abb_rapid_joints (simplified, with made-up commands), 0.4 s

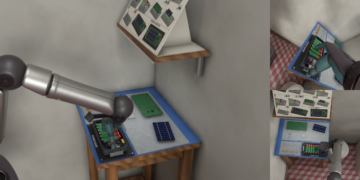R joints 38 25 12 91 35 75 -111, 489 -103 62, 1 5 -100, 31 95 5, 96, tips 15 -12 123, 23 106 124, 6 104 125, -10 40 66, -21 39 59. Torso joints 485. Base. Camera -9 -928 771, 53 71 -47, 80 -60 0
MoveAbsJ [37.8,25.3,11.5,90.6,35.5,75.2,-111.3], v10, fine, tool0;
g_MoveTo 96.0;
Set_thumb [14.7,-12.0,123.0];
Set_index [23.1,105.7,124.2];
Set_middle [5.6,104.4,125.5];
Set_ring [-10.1,40.0,66.1];
Set_little [-21.2,39.3,59.2];
Set_torso [485.3];
Set_base [0.0,0.0,0.0];

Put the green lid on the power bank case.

MoveAbsJ [35.8,25.4,11.4,90.4,37.0,71.2,-106.4], v40, fine, tool0;
Set_thumb [14.7,-12.7,123.1];
Set_index [23.3,105.7,124.1];
Set_middle [5.8,105.9,125.0];
Set_ring [-10.2,40.0,66.2];
Set_little [-20.8,39.4,59.3];
